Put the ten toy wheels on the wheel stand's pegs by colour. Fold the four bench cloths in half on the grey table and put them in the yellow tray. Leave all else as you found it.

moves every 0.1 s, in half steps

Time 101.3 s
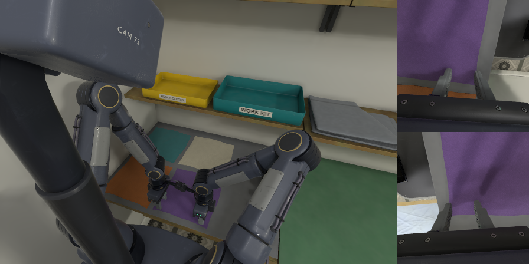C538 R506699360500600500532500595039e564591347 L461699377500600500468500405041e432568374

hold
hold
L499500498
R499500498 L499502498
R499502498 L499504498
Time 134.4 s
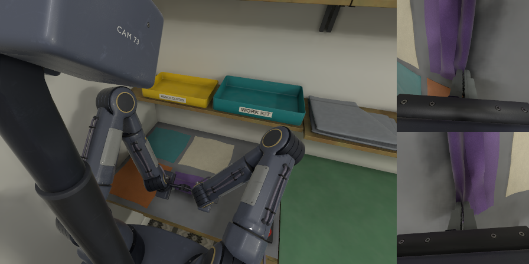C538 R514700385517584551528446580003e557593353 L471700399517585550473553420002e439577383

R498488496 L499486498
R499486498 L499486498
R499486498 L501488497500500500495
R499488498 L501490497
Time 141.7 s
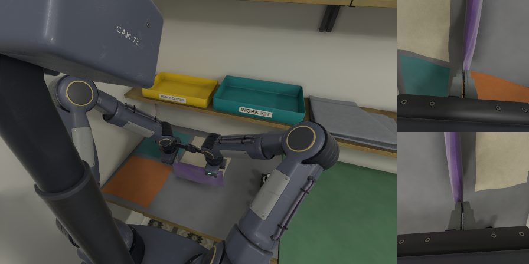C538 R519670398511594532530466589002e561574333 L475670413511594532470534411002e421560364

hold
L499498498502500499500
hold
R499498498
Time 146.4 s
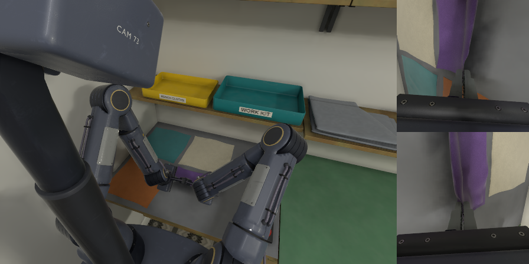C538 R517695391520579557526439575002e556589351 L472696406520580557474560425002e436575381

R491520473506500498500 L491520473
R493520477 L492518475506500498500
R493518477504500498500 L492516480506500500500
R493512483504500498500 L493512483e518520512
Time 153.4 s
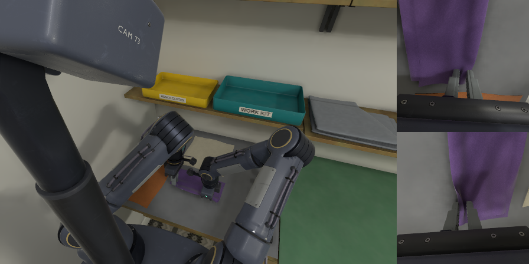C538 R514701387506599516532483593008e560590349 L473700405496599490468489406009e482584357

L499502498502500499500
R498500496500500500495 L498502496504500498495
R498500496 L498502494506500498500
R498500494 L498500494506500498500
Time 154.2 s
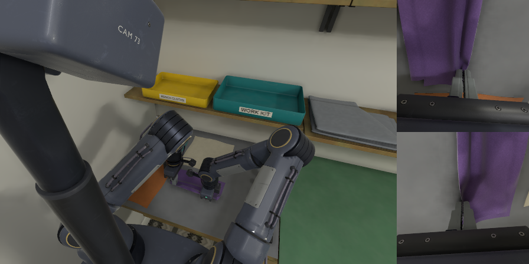C538 R514701386506598517532482593002e560589349 L473700404498600493468493406003e482583356

hold
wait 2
R500498500502500499500 L497498499504500498500
R501492502504500498500 L497496499507500497500
R502482504509500496500 L497490499513500495500
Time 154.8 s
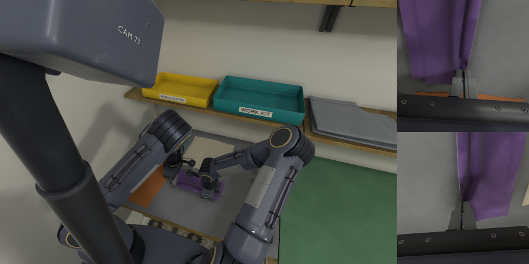C538 R514700387506598519531480593002e560588348 L472699404499600497468497405003e481582355

R503474507513500495500 L500484500519500494500
R505468511517500493500 L501478502523500493500
R505464513518500492500 L502476504527500491500
R504458516520500492500 L500476504528500490500
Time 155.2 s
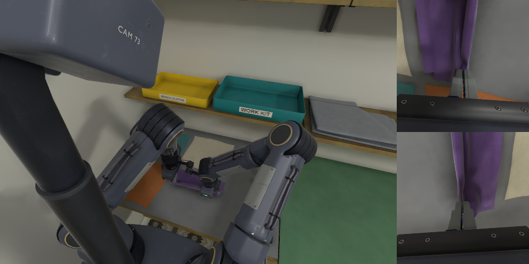C538 R515693389511594531530467589002e557583345 L473695405505599515468516407003e477575351

R504456516521500493500e496476480 L499474503528500490500
R504456516519500494500 L499472503527500491500
R507456517518500492500 L500470504528500490500
R505456517520500492500 L501466508527500491500
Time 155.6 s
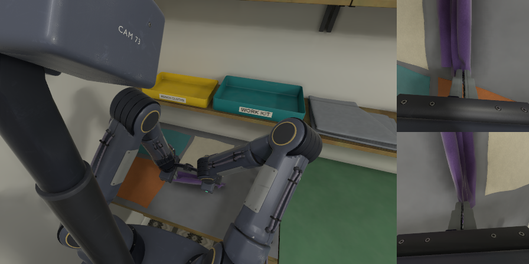C538 R516684393516588544528453584002e556577341 L473689406512593535470537412003e462565352

R502454516519500494500 L500458511527498491500
R505452517519500494500 L502446516528498490500
R505452517518500492500 L506436524528500490500e426478499
R507452517518500492500 L508432525527500491500e454480478
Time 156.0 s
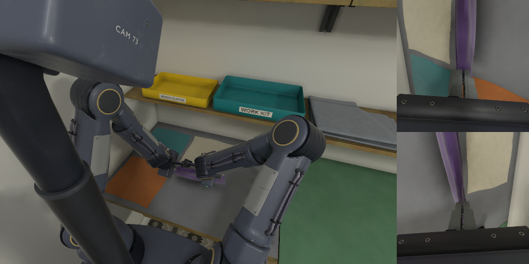C538 R517673397519580556525440576002e554572336 L474677410518583552474556421002e440558357

R506452515517500495500 L509434522525500492500
R505458513516500496500 L507442521523500493500
R504464514515500494500 L505450517519500494500
R502472510511500495500 L505462511514500496500
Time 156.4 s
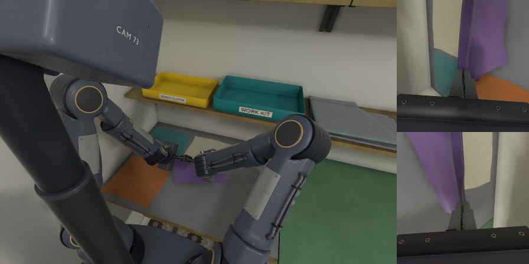C538 R518665400522573565523432569002e553569332 L476666414522573564477568431002e432555352

R502480506507500497500 L503474507509500496500
L502486504506500498500
hold
hold
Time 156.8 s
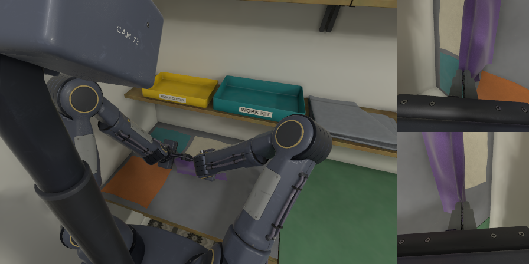C538 R519664401523571566522430568002e553568331 L476663415523571567477571433002e430554351

hold
R499498498
R499496498 L499498498
R499488498e503492501 L499488498e504490500
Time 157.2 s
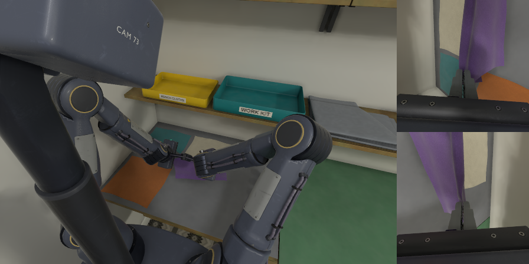C538 R519663401523571566522430568002e553568331 L476663415523571567477570433002e430554351

R499474498e503478503 L499474498e504474500
R499460498e503464501 L499460498e502462499
R499448498e500454494 L499448498e497456493
R499446498e499452492 L499444498e496454491
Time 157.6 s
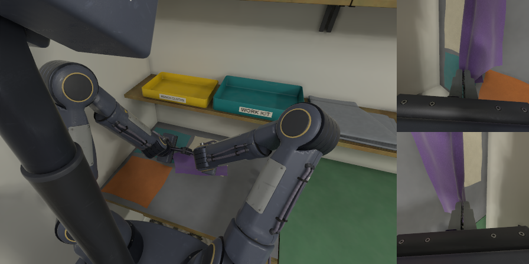C538 R519654401523571566522430568002e554561330 L476654415523571567477571433002e430547350

R499452498e499456498 L499452498e499458498
R500458500e501460502 L499458498e503460503
R502458499e500460500 L499458498e503460501
R501456497e500458500 L499456498e500458500
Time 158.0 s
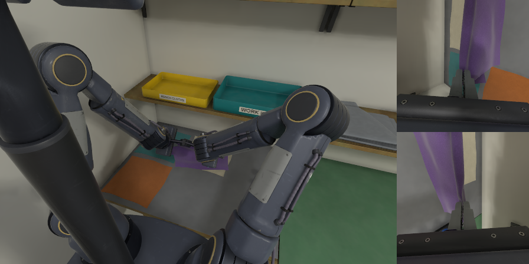C538 R519645401523571566523430568002e553552329 L476644415523571567477570433002e430538349

R498456496e500458500 L499456498e501458502
R499458498e499460503 L497458499e503458501
R499458498e499460503 L499458498e503458501
R499460498e502462504 L499460498e502460504
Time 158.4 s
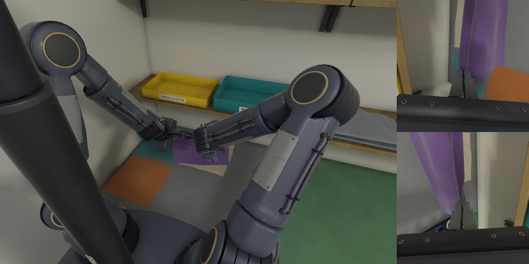C538 R519636401523571566522430568002e553542329 L476636415523571567477570433002e430529349

R499466498e501464508 L499466498e505462511
R499478498e501476513 L499478498e508472514
R499492498e501490508
hold
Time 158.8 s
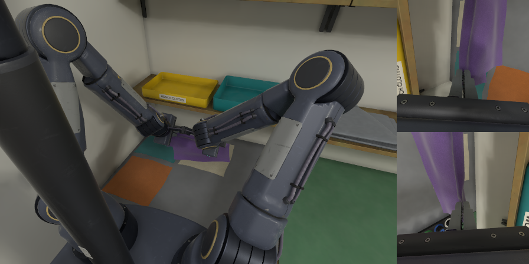C538 R519633401523571566523430568002e554537331 L476632415523571567477570433002e431523351

hold
hold
hold
hold
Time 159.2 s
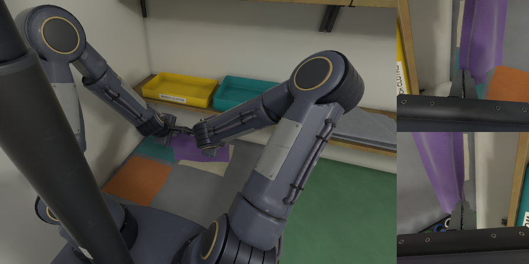C538 R519632401523571566522430568002e554537331 L476632415523571567477570433002e431523351

B502500500
B510500500
B523500500
B532500500
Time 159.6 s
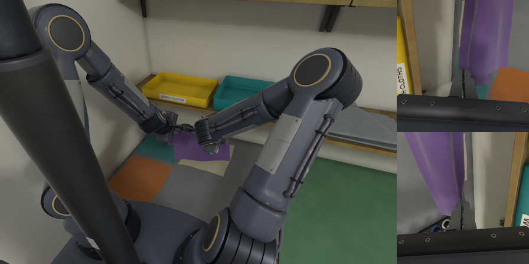C538 R521632406523571566522430568002e555537335 L478632421523571567477571433002e432523356

B529500500
B517500500
hold
hold
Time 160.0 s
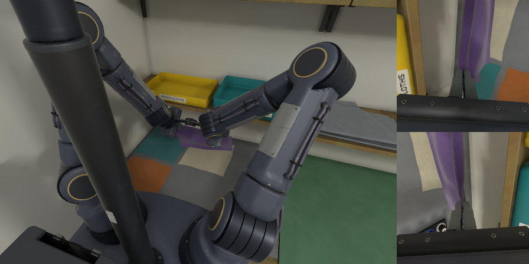C538 R523632412523571566522430568002e558537343 L480632427523571567477571433002e435523363

hold
hold
hold
hold
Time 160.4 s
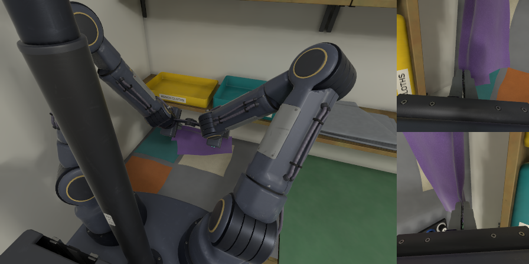C538 R523632413523571566523430568002e558537343 L480632427523571567477570433002e435523363

hold
hold
hold
hold
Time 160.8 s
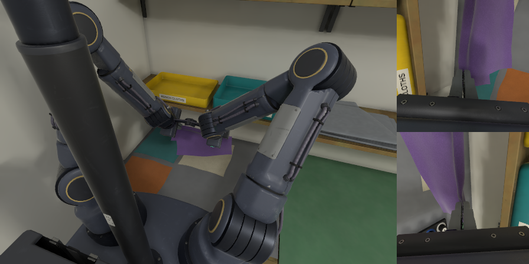C538 R523632413523571566522430568002e558537343 L480632427523571567477571433002e435523363

hold
hold
hold
hold
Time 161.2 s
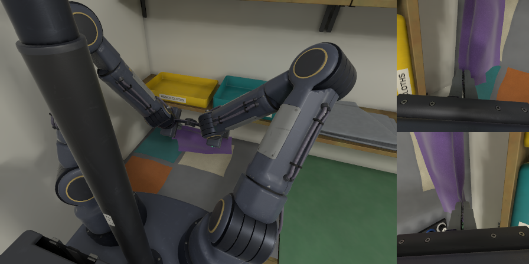C538 R523632413523571566522430568002e558537343 L480632427523571567477571433002e435523363

hold
hold
hold
hold
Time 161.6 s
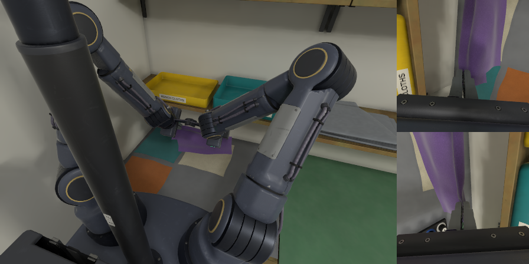C538 R523632413523571566522430568002e558537343 L480632427523571567477571433002e435523363

hold
hold
hold
hold
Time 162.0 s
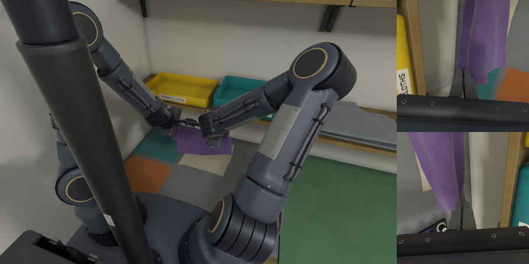C538 R523632413523571566522430568002e558537343 L480632427523571567477571433002e435523363

hold
hold
hold
hold
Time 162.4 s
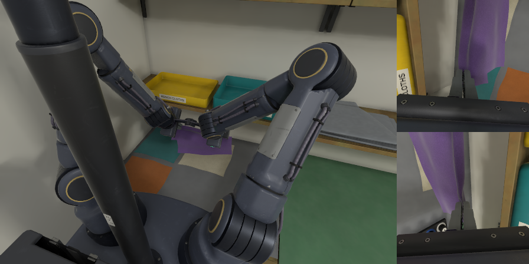C538 R523632413523571566522430568002e558537343 L480632427523571567477571433002e435523363

hold
hold
hold
hold
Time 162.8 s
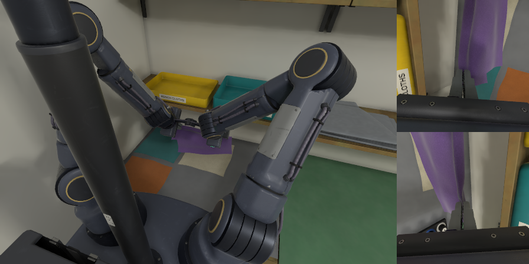C538 R523632413523571566522430568002e558537343 L480632427523571567477571433002e435523363

hold
hold
hold
R497490499 L497490499
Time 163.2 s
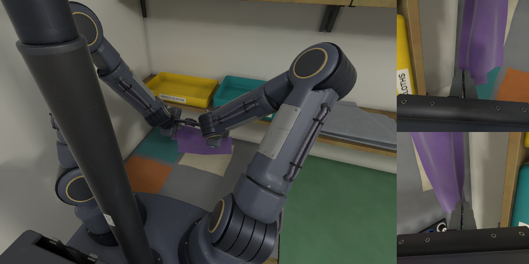C538 R523632413523571566522430568002e558537343 L480632427523571567477570433002e435523363

R494478500502500499500 L494478500502500499500
R490462502 L491462504
R487448505504500498500 L487450505504500498500
R484436509504500498500 L483436507
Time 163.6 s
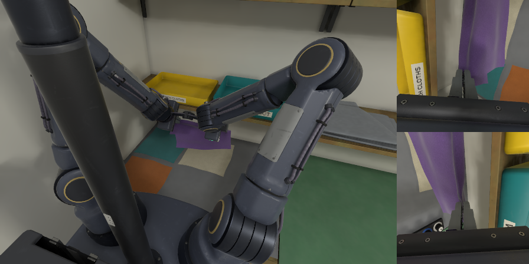C538 R521624414523570567522429567002e556534339 L478623428523570568478572434002e429521357

R482430510504500498500 L480430508504500500500
R482424510506500498500 L480424510506500498500
R482424508506500500500 L481424512
R482426508506502500500 L480428510504500500500
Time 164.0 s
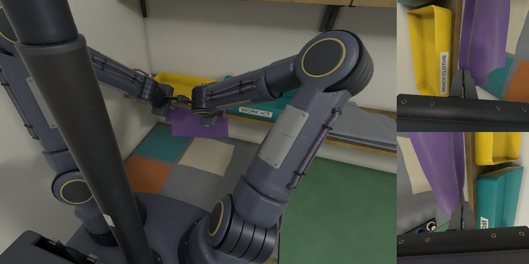C538 R517608416524568570522426564002e554529331 L474607431524567570479574436002e416519348

R480426510 L482426510504500500500
R479426511504500498500 L478428509504500500500
R478426514506500498500 L477426512506500498500
R473430513507500497500 L474430515507500497500
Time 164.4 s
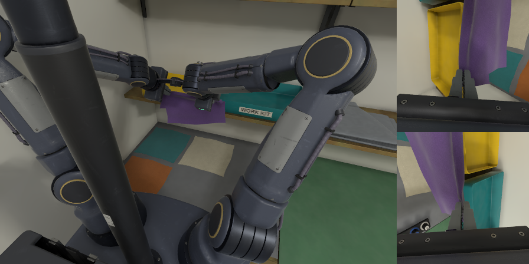C538 R512592419525565572521424562002e552527327 L469592433525565572479576439002e403521344

R468430518509500496500e491500510 L469430519510500498500
R464434522511500495500 L464434522510500498500
R461438525514500496500 L458436524512500497500
R457440527514500496500 L455440527513500495500
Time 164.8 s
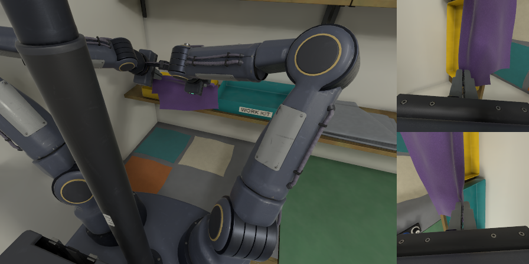C538 R504579424526558577519419555002e549527330 L461579439527558577481581445002e393525340

R456444525513500495500 L457444527513500495500
R460450523511500495500 L460450523512498497500
R467456520512500497500 L465456519510498498500e474514494
R478466514510500498500 L476466515507500497500
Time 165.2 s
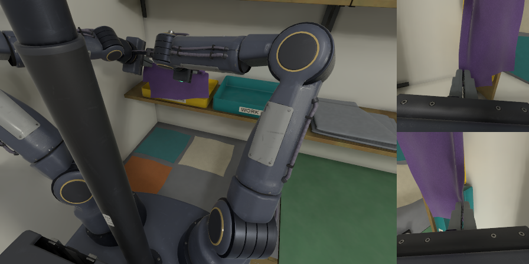C538 R496569429528552581517414549002e543528336 L453569444528552581483586451002e387528337

R484476509 L484476509506500498500
R493488503 L493486503
R499496498502500499500
hold
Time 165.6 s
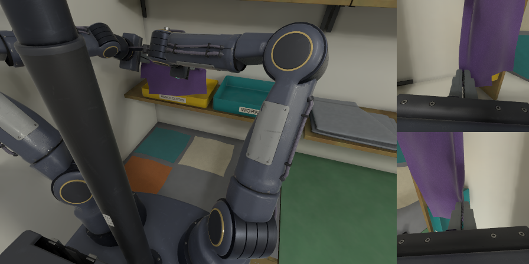C538 R494567430528550582516413547002e541528337 L451567445528550582484586452002e385529337

hold
R501498497
hold
L503498497
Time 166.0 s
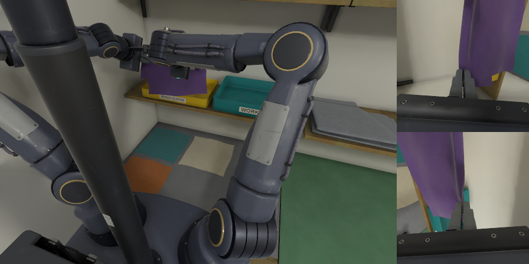C538 R494567430528550582516413547002e541528337 L451567445528550582484586452002e385528337

R503498497
hold
hold
hold
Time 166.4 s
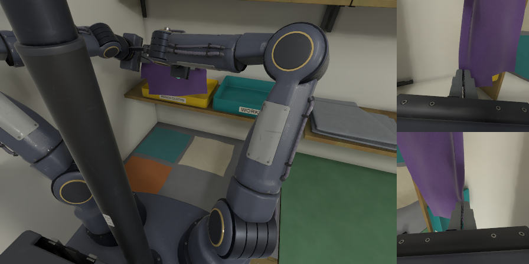C538 R494567430528550582516413547002e541528337 L452567445528550582484586452002e385528337

hold
hold
hold
hold
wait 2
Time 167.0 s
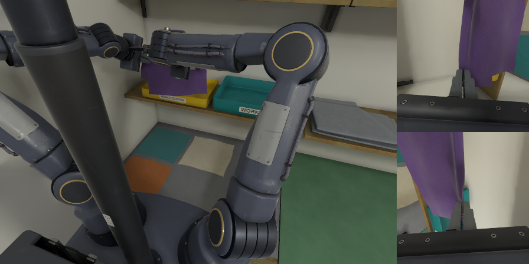C538 R494567430528550582516413547002e541528337 L452567445528550582484586452002e385528337

R502498504 L502498504
R502500514 L502500514
R502502530498500501500 L502502530
R502502540 L502502540498500501500
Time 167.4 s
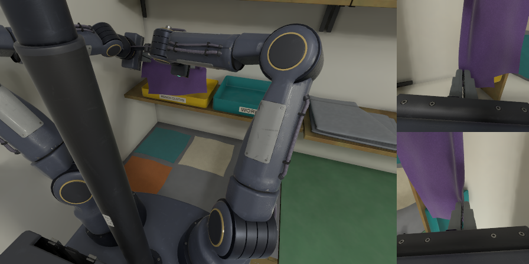C538 R494567435528551581516414548002e540529340 L452567450528551582484586452002e389527338

R502504551 L502502551
R502504558498500501500 L502502558499500503500
R501504560 L501502560
R503504559 L501502560
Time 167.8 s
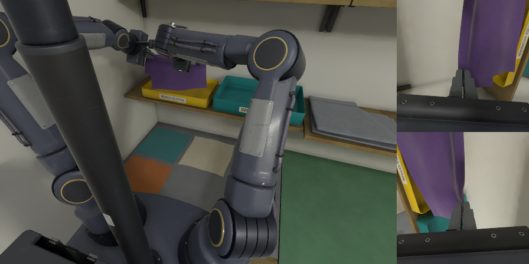C538 R495569449528552580517415550002e537533348 L452568463527552581483585451002e403522344

R506504560500498500500e490530543 L504502561498500501500
R508504560498498501500e490532543 L508504560
R510504561498500501500e485532543 L510506561498500501500
R512504560498500501500 L512506560498500501500
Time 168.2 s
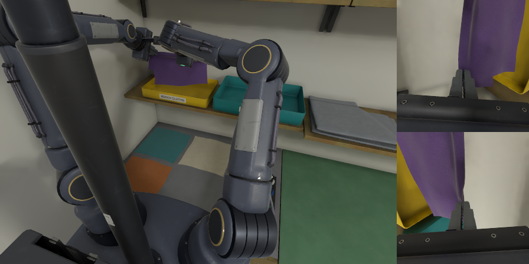C538 R496570462527554580517416551002e534540357 L454570477527554580482584449002e415521355

R513504557498500501500 L513504557498500501500
R516506558498500501500 L516504558498500501500
R516506558498500501500 L516504558498500501500
R518506558498500501500 L518506558496500502500
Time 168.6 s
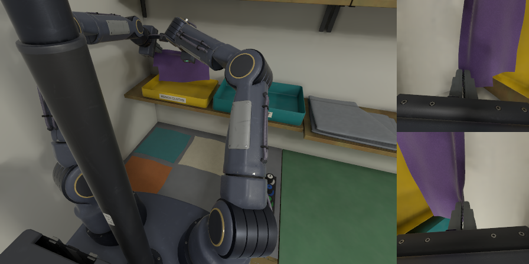C538 R499572476527556578518417554002e529547365 L457571490527556578482583447002e422524367

R516512554498500501500 L516512554496500502500
R516520548496500502500 L516520548496500502500
R511532532496500502500 L511532532496500502500
R506538515497500503500 L506538515496500502500
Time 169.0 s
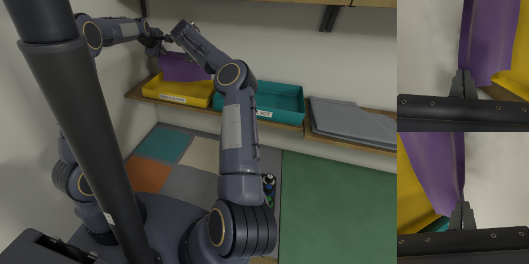C538 R502578485526559576519419556002e524555372 L459578500526559576481581444002e427530378

R503532503 L503530503
R503522497498500501500 L501520497
L501510497
R501502497 L501502497498500501500
